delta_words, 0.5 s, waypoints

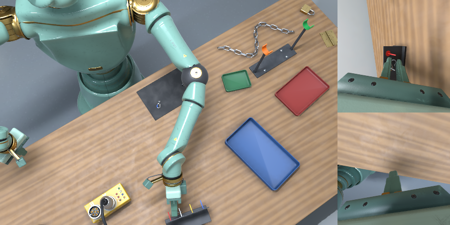R -527 1157 248, -1 100 1, -54 0 -84, 0. L 18 1184 47, 5 68 -74, -4 74 67, 14. Base. Camera 1262, 0 95 33, 100 0 0

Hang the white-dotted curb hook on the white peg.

R right 0 tipaway 0 L up 1 tipaway 0 open 15 B500500500
